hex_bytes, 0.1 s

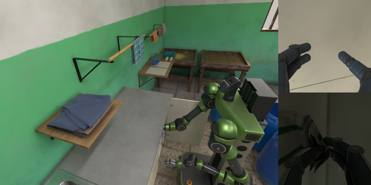R -176 1246 1006, -95 32 0, -32 -95 0, 0, tips 0 -6 146, 12 6 147, -12 5 148. L 181 1248 686, -92 31 24, 30 95 -8, 51, tips 0 35 146, 12 -34 147, -12 -34 147. Base. Camera 1838, -3 56 83, 100 5 0

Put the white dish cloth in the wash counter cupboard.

8027E37A98337FE7F7FFF800800800800800800800800800800800800800800800978800800800800800800800800800800800800
